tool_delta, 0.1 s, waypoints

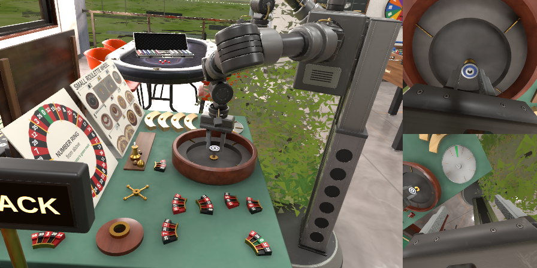R 235 235 1195, 0 100 0, 37 0 93, 110. L 80 491 888, 0 100 0, -96 0 29, 36. Base. Camera 557, 3 45 89, 100 -6 0

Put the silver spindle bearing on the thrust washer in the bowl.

R500500500 L500500502500501501464
